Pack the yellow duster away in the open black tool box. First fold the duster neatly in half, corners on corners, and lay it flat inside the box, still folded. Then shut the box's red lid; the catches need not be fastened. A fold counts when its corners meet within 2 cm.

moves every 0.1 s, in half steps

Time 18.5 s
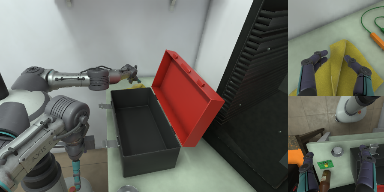C535 R466604316500600500483500599083t500450596i508549597m492549597e438570269 L496642486514571569594512468031t500522596i508479597m492479597e459599412

L514516507506468500500
L511512506506476500500
L506508502504484499500
L504502501503490499500
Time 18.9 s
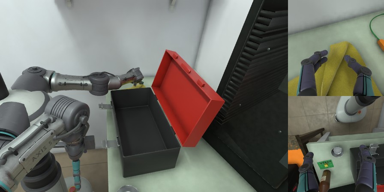C535 R466604316500600500483500599083t500450596i508549597m492549597e438570269 L498645487501568574598514486031t500522596i508479597m492479597e458607418

hold
hold
hold
L500502506498506499500
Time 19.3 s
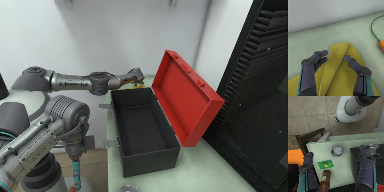C535 R466604316500600500483500599083t500450596i508549597m492549597e438570269 L498645488499567574598514488031t500522596i508479597m492479597e457607420

L501506515496514501500
L502512526491522501500
L502518532489526501500
L502522532490522499500
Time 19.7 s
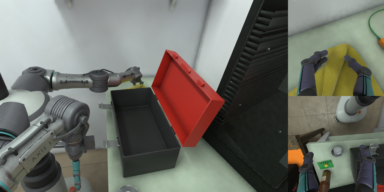C535 R466604316500600500483500599083t500450596i508549597m492549597e438570269 L499648493509572569595513473031t500522596i508479597m492479597e456606424

L503524527494516500500
L502522518496510501500
L501518511
L501512504
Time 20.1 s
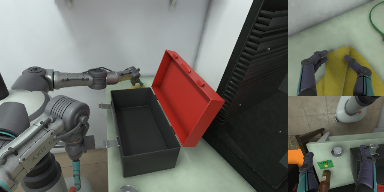C535 R466604316500600500483500599083t500450596i508549597m492549597e438570269 L499652497515574566593512465031t500522596i508479597m492479597e453609431

hold
hold
hold
L500502500
L500510500502498501500
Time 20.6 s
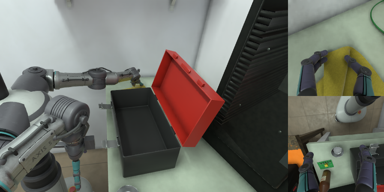C535 R466604316500600500483500599083t500450596i508549597m492549597e438570269 L499653497515574566593512466031t500522596i508479597m492479597e453609432

L500516500
L500516500
L498514499
L497512501
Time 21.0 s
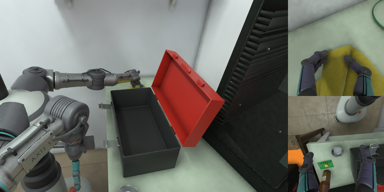C535 R466604316501600500483500599083t500450596i508549597m492549597e438570269 L500656497515573567593512466030t500520595i508479597m492479597e451612435

Lt500502501
L497508501
Lt500503502
Lt500504502
Lt500505502
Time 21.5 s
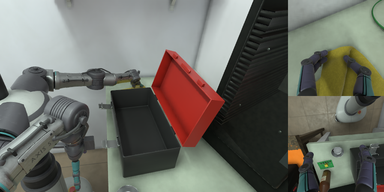C535 R466604316500600500483500599083t500450596i508549597m492549597e438570269 L500656497515573566593512466029t500520595i508479597m492479597e450612436

L496508501
Lt500506502
hold
Lt500506502
Lt500498501i500503500m500504500
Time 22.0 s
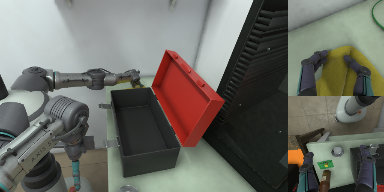C535 R466604316501600500483500599083t500450596i508549597m492549597e438570269 L500655497515573566593512466030t500520596i508479597m492479597e451612435

L497506501t500496500i500505500m500505500
Lt500495500m500505500
Lt500495500i500505500m500505500
Lt500496500i500505500m500505500
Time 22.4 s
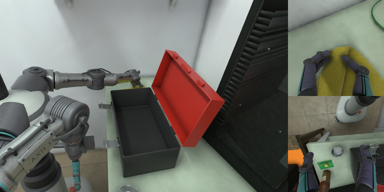C535 R466604316500600500483500599083t500450596i508549597m492549597e438570269 L500655497515573566593512466021t500516596i508484597m492483597e451612435

Lt500496500i500505500m500505500
Lt500496501i500505500m500505500
Li500505500m500505500
Lt500497501i500505500m500506500
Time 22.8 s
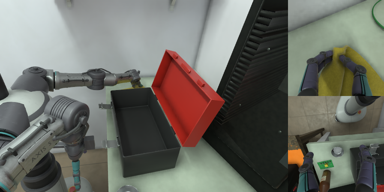C535 R466604316500600500483500599083t500450596i508549597m492549597e438570269 L500656497515573566593512466012t500511596i508489597m492488597e451612435

Lt500496501i500505500m500506500
L497508501t500496500i500505500m500506500
Lt500495500i500505500m500507499
L496506501t500495500i500506500m500507499
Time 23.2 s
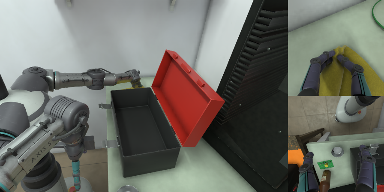C535 R466604316501600500483500599083t500450596i508549597m492549597e438570269 L500656497515573567593512466005t500508596i508494597m492490598e450612436

Lt500495500i500506500m500503499
Lt500500499i500507499
Lt500498499m500504498
Lt500485492i500513493m500514494
Lt500475483i500521486m500522488
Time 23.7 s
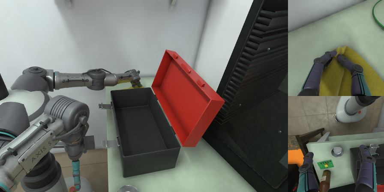C535 R466604316500600500483500599083t500450596i508549597m492549597e438570269 L500655497514573567593512466002t500507596i508496598m492492597e451612434

Lt500469473i500527478m500528481
L499506502i500527479m500527482
Lt500471475
Li500526480
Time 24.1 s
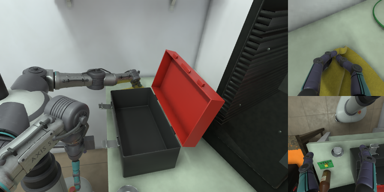C535 R466604316501600500483500599083t500450596i508549597m492549597e438570269 L500656497514573566593512466000t500505595i508497597m492494596e450612436

hold
hold
L498496499
L497488497
L495478490498504499500
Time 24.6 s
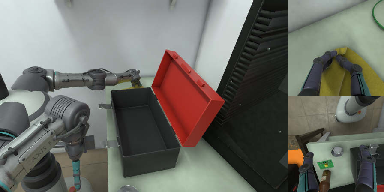C535 R466604316500600500483500599083t500450596i508549597m492549597e438570269 L499655497514574566593512466000t500505595i508497597m492495596e452610432

L494470487499510497500
L496474486499518497500
L498482487501526498500
L500486487501532498500m500524483
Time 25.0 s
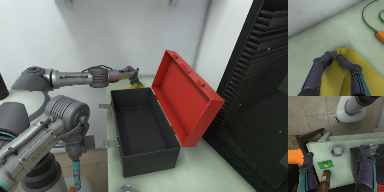C535 R466604316500600500483500599083t500450596i508549597m492549597e438570269 L499649494524574563588511454000t500505595i508497597m492495596e457602424

L500488487499534497500
L502490488499534496500
L501490490501534496500
L501490490501534498500
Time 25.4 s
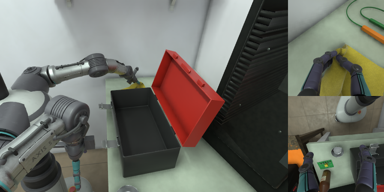C535 R466604316500600500483500599083t500450596i508549597m492549597e438570269 L499647491541573555575508434000t500505595i508497597m492496596e454588428

L503492486501534498500
L508494484500536500500
L512496483502536501500
L514500484503536503500
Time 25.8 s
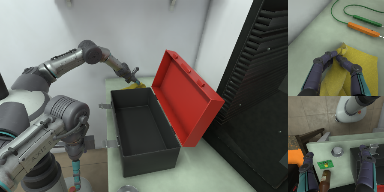C535 R466604316500600500483500599083t500450596i508549597m492549597e438570269 L501646488554572543556508417000t500505595i508497597m492496596e445580441

L514504484505534504500
L514506484505532504500
L513506486505530504500m500523484
L510504489503524503500
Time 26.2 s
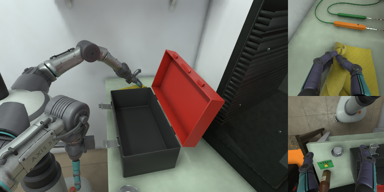C535 R466604316500600500483500599083t500450596i508549597m492549597e438570269 L504647484561573532534513407000t500505595i508497597m492496596e442582445

L507502492501518503500
hold
L501500498
hold
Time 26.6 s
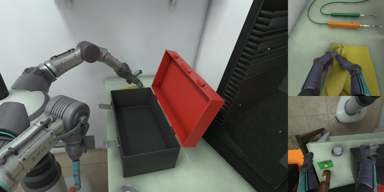C535 R466604316500600500483500599083t500450596i508549597m492549597e438570269 L505647483562573528526514405000t500505595i508497597m492496596e442582445

hold
L503502499500502500500e507502492
L506506496502506501500e506506494
L510510491501510503500
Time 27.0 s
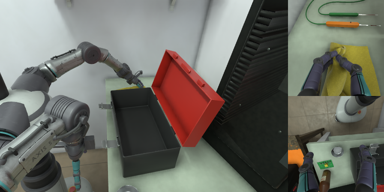C535 R466604316500600500483500599083t500450596i508549597m492549597e438570269 L506648482563573527524515404000t500504595i508497597m492496596e443583444

L512512489501512503500
L515514488501514503500
L512514489501514503500
L510510491502510501500i500525481
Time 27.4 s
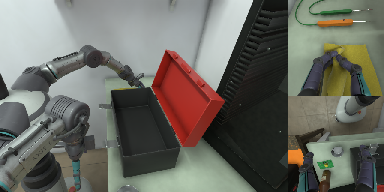C535 R466604316500600500483500599083t500450596i508549597m492549597e438570269 L509651480564574521514516402000t500504595i508498597m492496596e445587443

L506506494502506501500
L503504497
L503500499500502500500
L500500500
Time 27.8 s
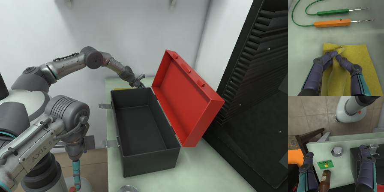C535 R466604316500600500483500599083t500450596i508549597m492549597e438570269 L510652479564574520512516402000t500504595i508497597m492496596e446588443

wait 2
Lt500473476
Lt500481486i500515489m500514491
Lt500503499i500494499m500494500
Lt500520501i500478500m500479501
Lt500524501i500476500m500477501
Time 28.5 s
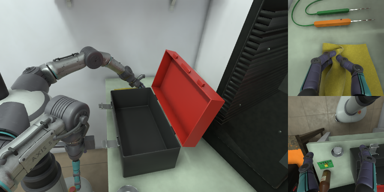C535 R466604316500600500483500599083t500450596i508549597m492549597e438570269 L510652479564574520512516402005t500508595i508492596m492491596e446588443

Lt500524501i500476500m500477500
Lt500511500i500489499m500490500
Lt500503500i500497500m500497500
Li500501500m500502500
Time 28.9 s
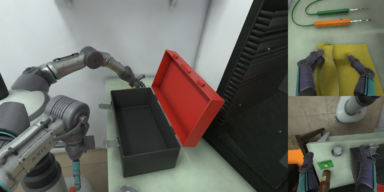C535 R466604316500600500483500599083t500450596i508549597m492549597e438570269 L510652479564574520512516402046t500529596i508472597m492472597e446588443

Lt500498500
hold
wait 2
L501498496492496499500t500497500i500503500m500503500
L501498492481494500500t500496500
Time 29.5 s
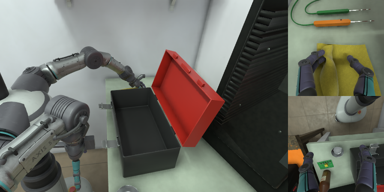C535 R466604316500600500483500599083t500450596i508549597m492549597e438570269 L510652478564575518514512402041t500526596i508474597m492474597e446588443

L502498488473492499500t500484497i500512498m500512498
L503496486468490500500t500498500i500502500m500502500
L503496480468492502500t500492498i500507499m500507499
L503496473470494502500t500506501i500497501m500497501
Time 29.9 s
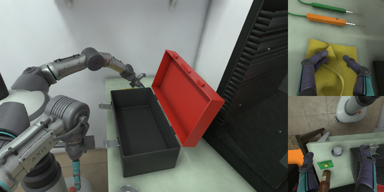C535 R466604316500600500483500599083t500450596i508549597m492549597e438570269 L511651474563578504520490402026t500518595i508481596m492481596e447589442

L503496472472496503500
L503496472472498503500
L503498472474500502500
L504498470478500501500
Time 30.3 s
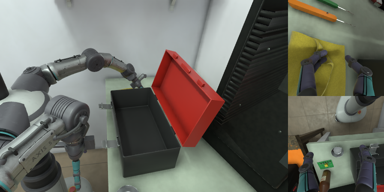C535 R466604316500600500483500599083t500450596i508549597m492549597e438570269 L511651468562578490521471407034t500523596i508478597m492478597e447590442

L502496469484500503500
L502496469489500502500
L503498473491502501500
L503498480493502502500
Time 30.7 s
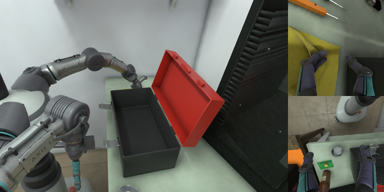C535 R466604316500600500483500599083t500450596i508549597m492549597e438570269 L512651462560578482521463409034t500523596i508478597m492478597e448589440

L501498490
hold
hold
L498488499
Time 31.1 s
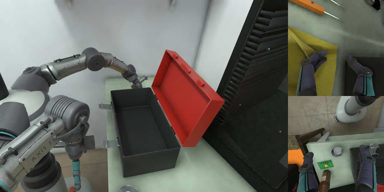C535 R466604316500600500483500599083t500450596i508549597m492549597e438570269 L512650461560578482521463410034t500523596i508478597m492478597e448589440

L496472499
L491458497
L481450500504500499500
L459450507513500494500
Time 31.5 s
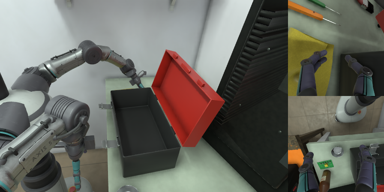C535 R466604316500600500483500599083t500450596i508549597m492549597e438570269 L509641461561578484521465409034t500523596i508478597m492478597e446580439

L436458514522500491500
L419464519529500491500
L411468520531500490500
L406470520533502490500
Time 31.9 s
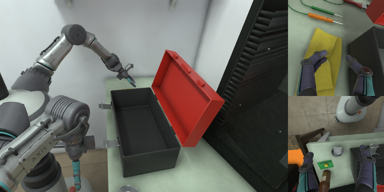C535 R466604316500600500483500599083t500450596i508549597m492549597e438570269 L491633465567574500519483403034t500523596i508478597m492478597e429565446

L409472519531502490500
L427478515526502492500
L451484508519502494500
L475490504
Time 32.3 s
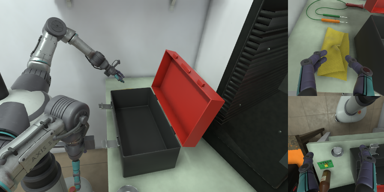C535 R466604316500600500483500599083t500450596i508549597m492549597e438570269 L478629468571569512517499401034t500523596i508478597m492478597e406564455

hold
hold
hold
L498522493499500508500
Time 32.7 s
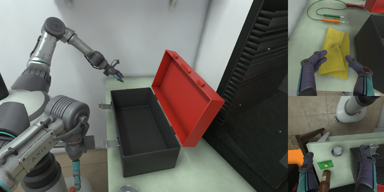C535 R466604316500600500483500599083t500450596i508549597m492549597e438570269 L477629468570570512517500401034t500523596i508478597m492478597e404564455

L500544483498500518500
L502562477495500526500
L500572475496500530500
L500570475497500527500
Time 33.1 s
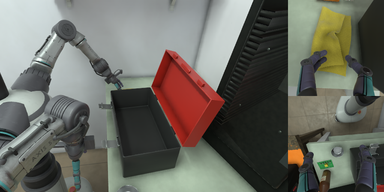C535 R466604316500600500483500599083t500450596i508549597m492549597e438570269 L477643463555583510517501401034t500523596i508478597m492478597e417564453

L501560479497500520500
L501546490498500512500
L499532496
L498520499
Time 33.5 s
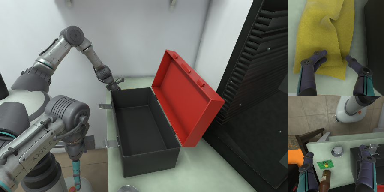C535 R466604316500600500483500599083t500450596i508549597m492549597e438570269 L477652461549587509517500401034t500523596i508478597m492478597e424569453

L498514499
L494506498e484514516
L489502494e480508514
L486500493e482504511
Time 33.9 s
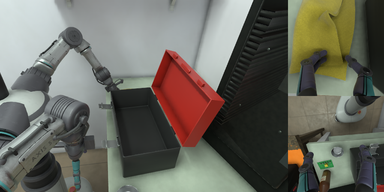C535 R466604316500600500483500599083t500450596i508549597m492549597e438570269 L476654460549587509517501401034t500523596i508478597m492478597e421572456

L486500493
L487498495
L489498496
hold
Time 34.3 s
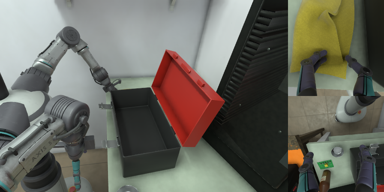C535 R466604316500600500483500599083t500450596i508549597m492549597e438570269 L473654459549587509517501401034t500523596i508478597m492478597e418573457

hold
hold
L500490500t500502500i500497500m500498500
L500478500499498502500
